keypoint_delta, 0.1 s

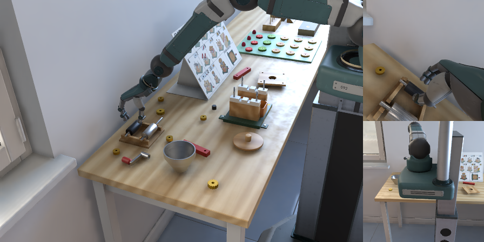R -210 781 1231, -5 99 -11, -91 0 42, 40, tips 15 19 124, 21 74 125, 4 74 125. Base. Camera 849, -3 54 84, 100 5 0

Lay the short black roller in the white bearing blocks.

R493503502517497495509504499t500500500i500500500
